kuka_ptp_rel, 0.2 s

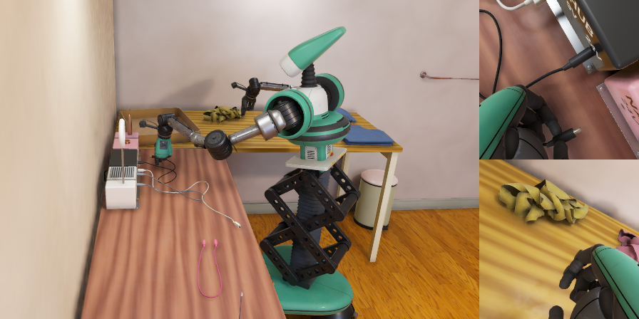R joints 69 63 -62 116 40 -99 106, 527 -311 131, 14 8 -99, 50 -86 0, 12, tips 17 28 106, 18 66 108, 6 44 74, -10 40 66, -21 39 59. L joints 62 35 -45 68 53 -87 155, 659 270 30, 56 -44 -70, 46 -54 70, 1, tips 18 -34 106, 19 -56 108, 7 -45 64, -10 -42 57, -21 -41 52. Torso joints 217. Base. Camera -614 1887 893, 42 -82 -38, -87 -48 7

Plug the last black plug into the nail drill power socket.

R: PTP_REL {A1 0.00, A2 0.04, A3 0.01, A4 0.06, A5 0.01, A6 -0.01, A7 0.03}
R: GRIP(11.3)
L: PTP_REL {A1 2.35, A2 -1.87, A3 -0.06, A4 -6.04, A5 -0.55, A6 1.28, A7 -2.99}
L: GRIP(0.0)
